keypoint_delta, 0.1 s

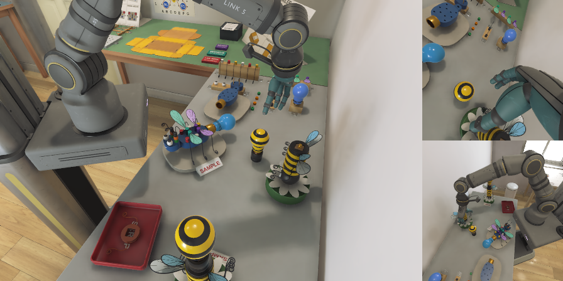R 154 372 506, -24 94 -25, 60 34 73, 73, tips 12 -3 105, 20 82 105, 6 82 105. Base. Camera 594, -1 70 72, 100 2 0

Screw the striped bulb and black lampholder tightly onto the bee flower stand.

R486522526525490466497502490t500500500i500500500m500500500 B500500500
